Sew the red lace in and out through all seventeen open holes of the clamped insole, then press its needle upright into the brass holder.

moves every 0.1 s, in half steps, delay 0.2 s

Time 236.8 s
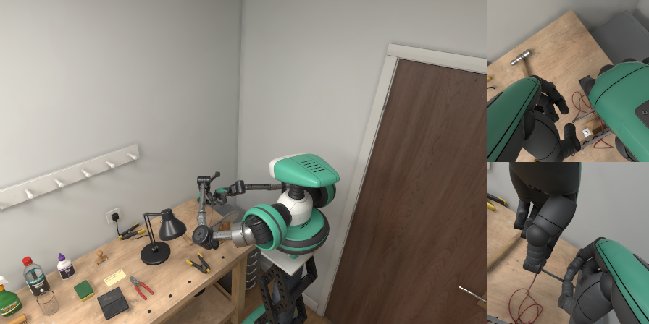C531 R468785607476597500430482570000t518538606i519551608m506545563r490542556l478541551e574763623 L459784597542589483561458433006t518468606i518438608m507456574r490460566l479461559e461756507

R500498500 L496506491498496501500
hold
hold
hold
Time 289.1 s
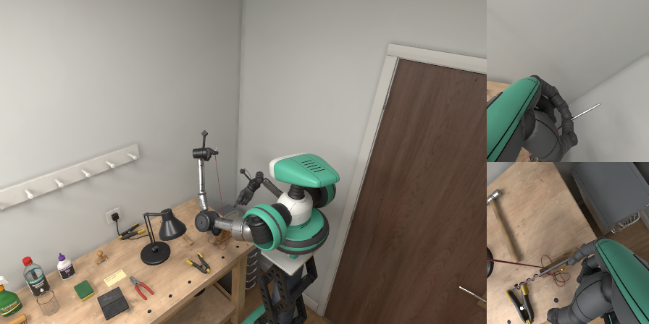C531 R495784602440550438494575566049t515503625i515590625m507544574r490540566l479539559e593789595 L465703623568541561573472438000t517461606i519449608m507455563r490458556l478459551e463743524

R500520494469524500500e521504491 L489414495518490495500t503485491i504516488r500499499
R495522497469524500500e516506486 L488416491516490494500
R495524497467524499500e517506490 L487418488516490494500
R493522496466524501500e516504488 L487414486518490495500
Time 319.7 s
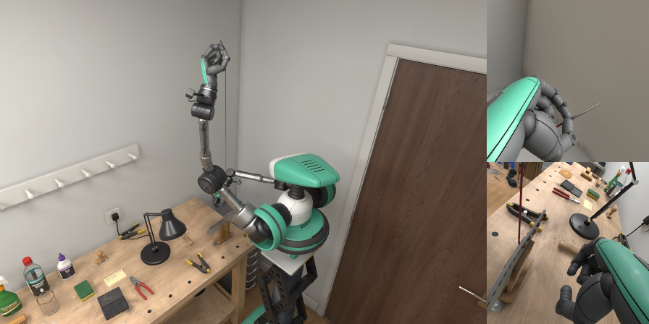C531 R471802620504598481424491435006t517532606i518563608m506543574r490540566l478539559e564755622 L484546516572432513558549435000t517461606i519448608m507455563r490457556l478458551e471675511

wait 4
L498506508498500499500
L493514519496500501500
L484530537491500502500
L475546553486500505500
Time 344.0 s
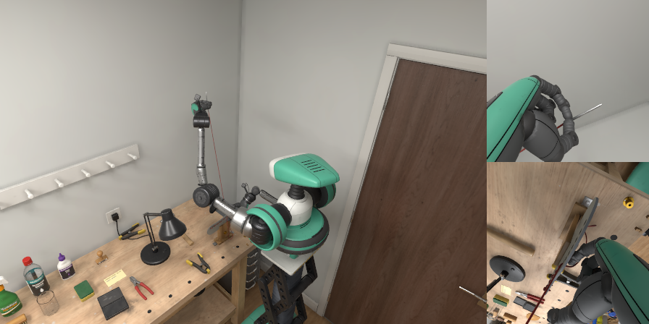C531 R482798596414514452511599509049t515503624i515590625m506543574r490540566l478540559e598791589 L456626612547493588587487452000t519462607i519449608m506455563r490457556l478458551e462705526

R509498484 L488422476515486490500t500491495i502509493r499500499
R505498491 L490422477517486492500t499493497i501508495e512448487
R503500497 L494422478518486495500t499492496i502509494e512450480
R504506501 L496426476518486496500i500509493e514454485
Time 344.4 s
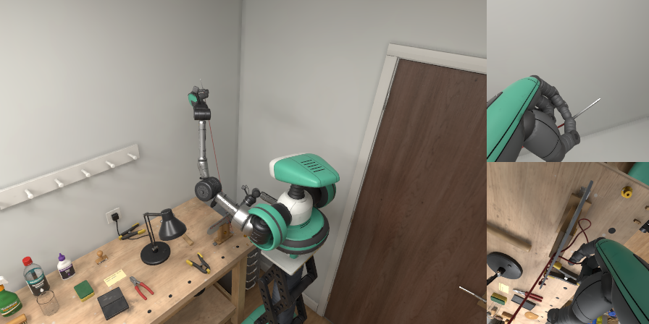C531 R483798591414514452511599509049t515503624i515590625m506543574r490540566l478540559e599792588 L453612608540483590590486458000t521462607i519449608m506455563r490457556l478458551e465697526

R510512509 L499432479516488496500t501490494i500511491
R520518518 L501438482513488497500t502488493i502512491
R531522529 L502450486511490497500t501492496i501508495
R543518539 L501464488509492498500i502507495
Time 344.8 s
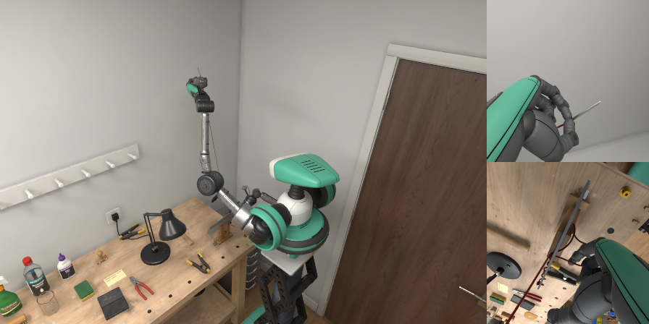C531 R485799592414514452511599509049t515503624i515590625m506543574r490540566l478540559e602792588 L451594603530470590593488465000t519462607i519449608m506455563r489457556l478458551e469686523

R548504536502496501500 L500478492506496500500
R543484524505488497500 L499488496504498499500i501508494
R532464505507480496500
R518448486510474494500
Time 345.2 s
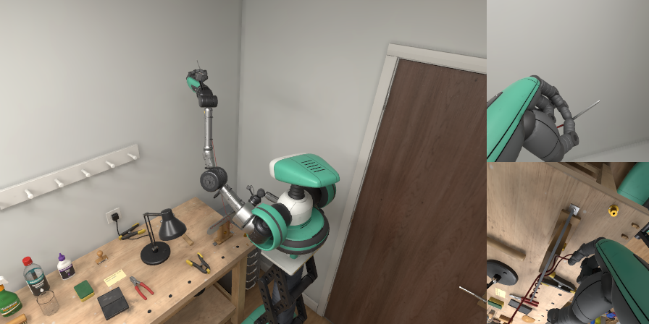C531 R494802599415515450511599510049t515503624i515590625m506543574r490540566l478540559e609791590 L451587601526465590594489469000t519462607i519449608m506455563r489457556l478458551e471683523

R511442476510472492500 L498500499
R505448474510474492500
R503462480507480496500
R501476488505488497500
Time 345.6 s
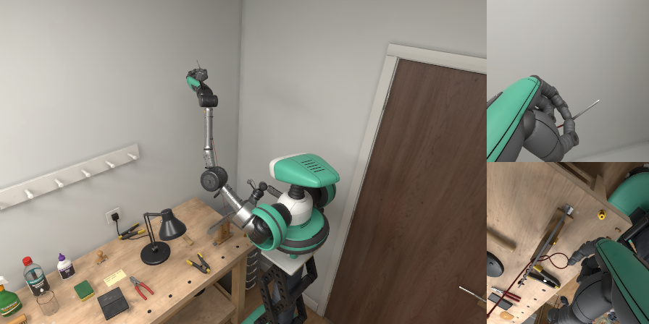C531 R498792596425522437513597519049t515503624i515590625m506543574r490540566l478540559e605788598 L451587601525464590594489469000t519462607i519449608m506455563r489457556l478458551e471683523

R502488494
R501496498500498500500
R501498498
hold
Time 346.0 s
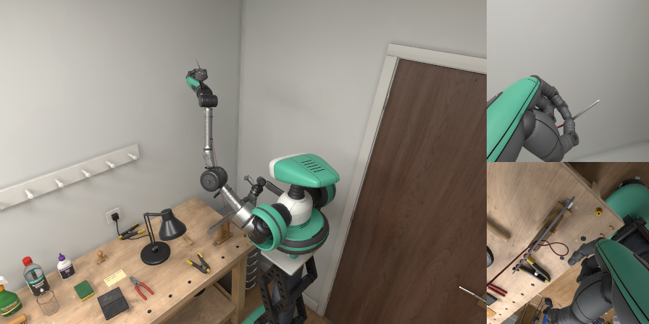C531 R498788593431526433514596523049t515503624i515590625m506543574r490540566l478540559e603787600 L451587600525464590594489469000t519462607i519449608m506455563r489457556l478458551e471683523

hold
hold
hold
hold
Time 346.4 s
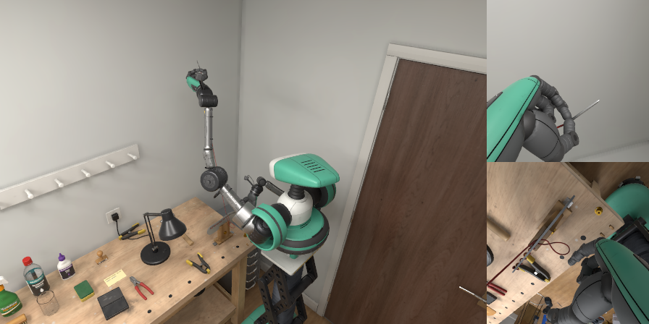C531 R499788593431525432513596523049t515503624i515590625m506543574r490540566l478540559e603787600 L451587601525464590594489469000t519462607i519449608m506455563r489457556l478458551e471683523

hold
hold
hold
hold
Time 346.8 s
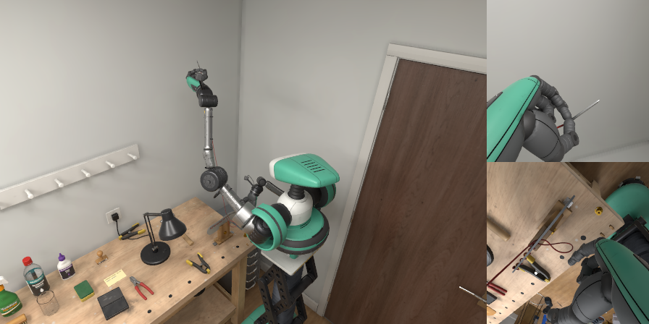C531 R499788593431525432513597523049t515503624i515590625m506543574r490540566l478540559e603787600 L451587601525464590594489469000t519462607i519449608m506455563r489457556l478458551e471683523

hold
Rt500501498i500497495 L501510502498502501500
Rt500506493i500491486 L502522509495504503500
Rt501511485i501489484 L502546517489508501500
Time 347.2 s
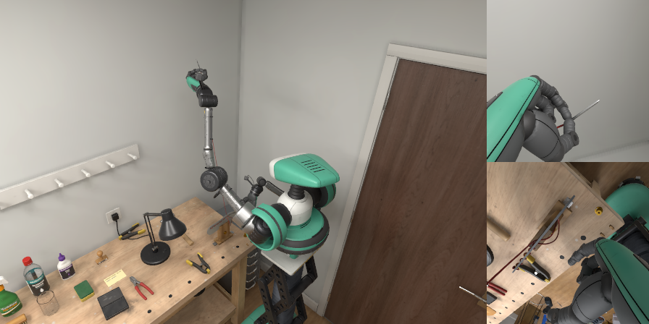C531 R498788593431525432513597523049t515503624i515590625m506543574r490540566l478540559e603787600 L451587601525464590594489469000t519462607i519449608m506455563r489457556l478458551e471683523

Rt500511485i501490489 L500570523485512502500
Rt501511489i502490495 L501590527481516507500t500491495
Rt501511496i501490499 L502600530482518512500t500489494i502510493e465566499
Rt501511499i501489500 L508602531485520517500t501487493i503511492
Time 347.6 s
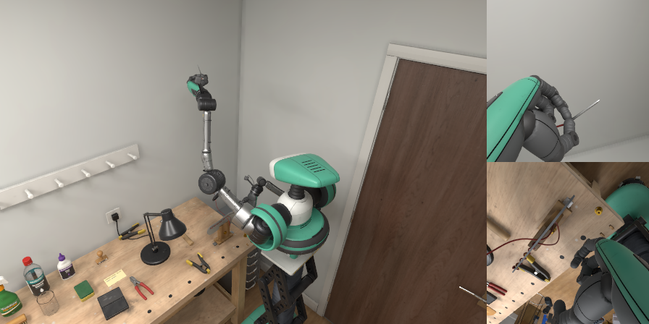C531 R499788593431525432513597523031t516514611i516577609m506543574r490540566l478540559e603787600 L452596604530470591593488465000t519462607i519449608m506455563r489457556l478458551e468688524

R500500500t501509499i500495500 L514602531490522522500t501486491i503513490
Ri501495500 L519600530493524527500t501484490i503514489
Rt500504500 L519600528496524530500t502483489i504515488
Rt500497499i501495498 L516600525497524532500
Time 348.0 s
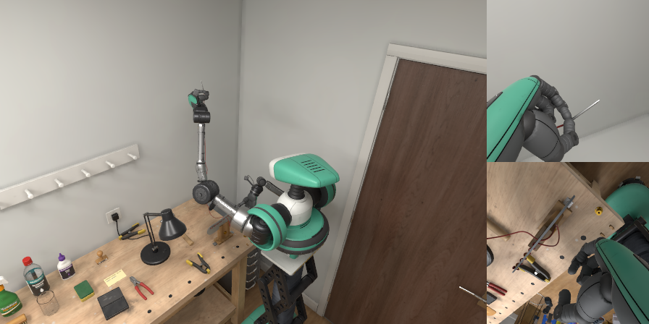C531 R498788593431525432513596523011t517529607i517565608m507543574r490540566l478540559e603787600 L454621611547486587588496452000t519462607i519449608m506455563r489457556l478458551e460708524

Rt500497500i500499500 L512602524499522533500t501483489
Rt500501500 L509604521500522531500
Rt501506498i501495498m500500499r500500499l501500499 L507604521498522531500t501487492i503512491
Rt500501500i500501500m500501500r500501500l501499500 L509602521497522532500t500492495i502508494e499552489
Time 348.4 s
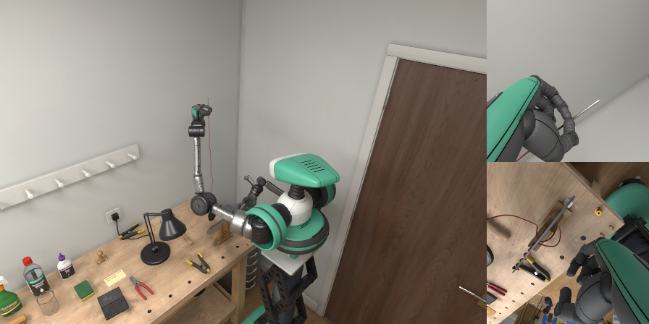C531 R498788593431525432513596523009t517528606i518561607m507543574r490540566l478540559e603787600 L458642616562499578578514439000t519462607i519449608m506455563r489457556l478458551e458724524

Rt500501501 L511602520497522534500i502508495
Rm500500501r500500501 L511604520497522534500
L512604518497522534500
L514602518495520534500
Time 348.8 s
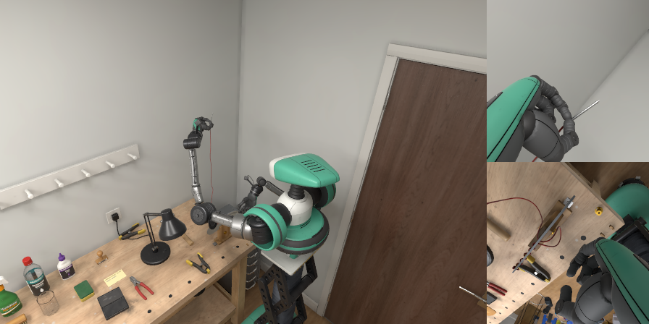C531 R498788593431525432513597523007t518531606i518562608m507544574r490541566l479539559e603787600 L460665619572516568562529427000t519462607i519449608m506455563r489457556l478458551e459735522

L515602514495520534500
L515602506495520534500
L511604499497520534500
L506602491497520534500t500491495i502508494
